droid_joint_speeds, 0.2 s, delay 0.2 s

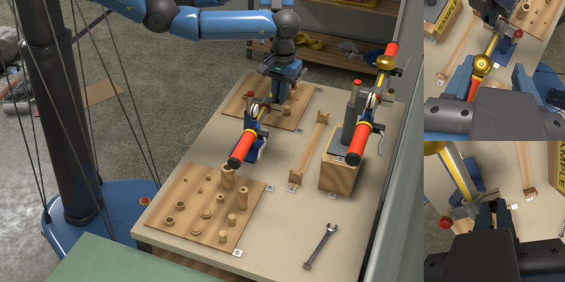R joints -20 53 40 0 -93 -63, 672 -3 206, 0 0 -100, 99 -12 0, 12. L joints 4 28 96 39 -108 -58, 610 119 308, 20 -59 -78, -95 -32 0, 58. Torso joints 836. Base. Camera 1016 -1218 1088, -32 70 -64, 91 40 -1

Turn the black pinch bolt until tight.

[0.00, 0.00, 0.01, 0.01, 0.00, 2.08, 1.00, 0.00, 0.00, 0.00, 0.00, 0.00, 0.00, 0.38, 0.000, 0.000, 0.000, 0.00]
